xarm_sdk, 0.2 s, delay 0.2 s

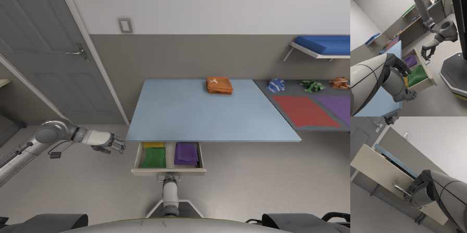R 295 36 680, 59 0 -81, 81 1 59, 0, tips 18 48 132, 23 57 134, 7 51 132, -11 57 129. L 381 292 852, 2 -18 -98, -9 98 -18, 50, tips 13 -18 134, 25 -84 135, 6 -84 135, -12 -84 131. Base. Head 0 48. Camera 129 2 1383, 67 0 -74, 0 -100 0
right.set_servo_cartesian([295.3, 35.5, 680.3, 144.0, 0.2, 90.3])
right.set_gripper_position(0)
right.move_thumb(18.4, 48.3, 132.1)
right.move_index(22.7, 57.2, 134.0)
right.move_middle(6.9, 50.8, 132.5)
right.move_ring(-10.8, 56.6, 129.2)
left.set_servo_cartesian([380.7, 291.5, 852.5, -169.6, 0.1, -175.0])
left.set_gripper_position(408)
left.move_thumb(13.2, -17.5, 133.9)
left.move_index(25.0, -83.6, 135.4)
left.move_middle(6.2, -83.6, 134.9)
left.move_ring(-11.7, -84.1, 131.2)
base.move(0.0, 0.0, 0.0)
head.move(-0.1, 48.0)

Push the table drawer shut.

right.set_servo_cartesian([339.9, 36.3, 683.8, 143.9, 0.1, 90.0])
right.move_thumb(22.8, 81.6, 113.5)
right.move_index(20.6, 38.6, 124.0)
right.move_middle(6.1, 45.1, 129.5)
right.move_ring(-10.7, 55.3, 128.7)
left.set_servo_cartesian([381.0, 291.6, 852.1, -169.5, 0.1, -175.0])
left.move_thumb(13.5, -17.6, 134.0)
left.move_ring(-11.6, -83.8, 131.5)
